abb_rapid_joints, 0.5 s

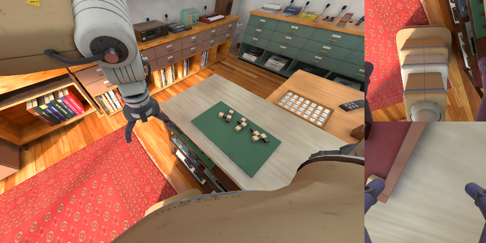R joints 72 124 -100 100 -63 5 26, 39 -669 72, -1 -1 -100, 76 65 -1, 101, tips 0 -59 146, 0 58 147. L joints 116 -11 -96 81 -82 25 -87, 347 -26 235, 0 0 -100, 0 -100 0, 126, tips 0 75 146, 0 -74 147. Torso joints 517. Base. Camera 99 -49 583, 58 -21 -79, -36 -93 -1
T_ROB_R: MoveAbsJ [71.9,124.3,-99.8,99.9,-62.6,4.9,25.5], vmax, fine, tool0;
T_ROB_R: g_MoveTo 100.6;
T_ROB_R: Set_thumb [0.0,-58.7,145.8];
T_ROB_R: Set_index [0.0,58.5,146.8];
T_ROB_L: MoveAbsJ [115.8,-11.5,-96.4,81.2,-81.5,25.4,-86.5], vmax, fine, tool0;
T_ROB_L: g_MoveTo 126.1;
T_ROB_L: Set_thumb [0.0,74.6,146.0];
T_ROB_L: Set_index [0.0,-74.1,146.5];
Set_torso [517.3];
Set_base [0.0,0.0,0.0];

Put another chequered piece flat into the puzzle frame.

T_ROB_R: MoveAbsJ [68.8,107.6,-88.0,107.4,-69.7,-0.5,25.7], vmax, fine, tool0;
T_ROB_R: g_MoveTo 101.0;
T_ROB_R: Set_thumb [0.0,-59.0,145.8];
T_ROB_R: Set_index [0.0,59.2,146.7];
T_ROB_L: MoveAbsJ [115.8,-11.4,-96.4,81.4,-81.6,25.3,-86.4], vmax, fine, tool0;
Set_base [0.0,-0.1,0.0];
